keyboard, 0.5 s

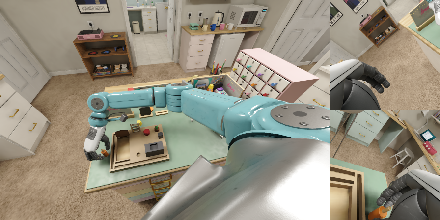R -258 492 216, 0 100 0, -43 0 -90, 23, tips 15 28 124, 24 65 126, 7 66 125. L -459 337 -18, 0 100 1, 37 1 -93, 60, tips 15 -9 125, 24 -84 125, 7 -84 125. Base. Head -42 47. Camera 533, 0 73 68, 100 0 0

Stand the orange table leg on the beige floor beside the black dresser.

R> x23 thumb 0 1 -1 index 0 -5 -1 middle 0 -7 0 L> x1
